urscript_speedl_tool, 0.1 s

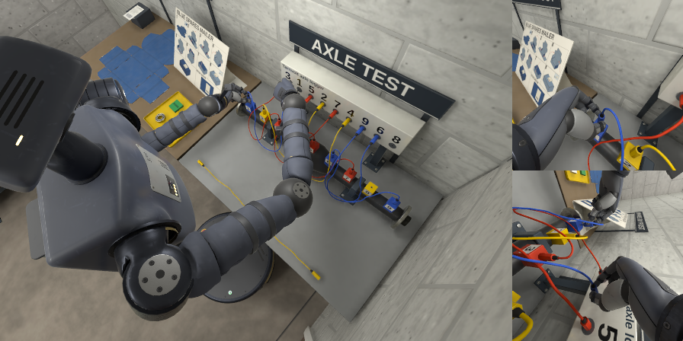R 25 799 659, 45 72 53, -76 -1 65, 3, tips 15 35 124, 16 59 125, 7 45 62, -10 43 56, -22 42 51. L -158 861 720, 66 74 15, 20 2 -98, 3, tips 14 -34 124, 16 -59 125, 7 -45 62, -10 -43 56, -22 -42 51. Base. Camera 1027, -13 91 40, 99 14 0

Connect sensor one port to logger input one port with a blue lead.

speedl(in_tool([-0.009, -0.003, 0.008, 0.00, 0.00, 0.00]), a=5) # right
rq_move(255) # right
set_thumb([0.000, 0.000, 0.000]) # right
set_index([0.000, 0.000, 0.000]) # right
set_middle([0.000, 0.000, 0.000]) # right
set_ring([0.000, 0.000, 0.000]) # right
set_little([0.000, 0.000, 0.000]) # right
speedl(in_tool([-0.009, 0.002, 0.012, 0.00, 0.00, 0.00]), a=5) # left
rq_move(255) # left
set_thumb([0.000, 0.000, 0.000]) # left
set_index([0.000, 0.000, 0.000]) # left
set_middle([0.000, 0.000, 0.000]) # left
set_ring([0.000, 0.000, 0.000]) # left
set_little([0.000, 0.000, 0.000]) # left
set_base([0.000, 0.000, 0.00])
